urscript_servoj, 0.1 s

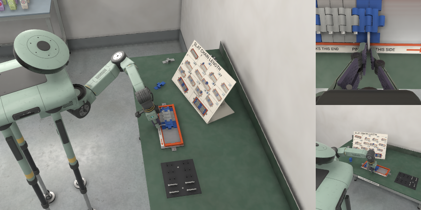R joints -26 106 73 122 84 92 100, 592 -257 910, 27 -8 -96, -30 -95 0, 8. Torso joints 573. Base. Camera 70 -1339 2349, 30 61 -73, 90 -44 -1
servoj([-0.4602, 1.8516, 1.2802, 2.1217, 1.4578, 1.6129, 1.7416])
rq_move(239)
set_torso([0.573])
set_base([0.000, 0.000, 0.0000])

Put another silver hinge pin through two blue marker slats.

servoj([-0.4544, 1.8506, 1.2867, 2.1045, 1.4639, 1.6106, 1.7540])
rq_move(255)
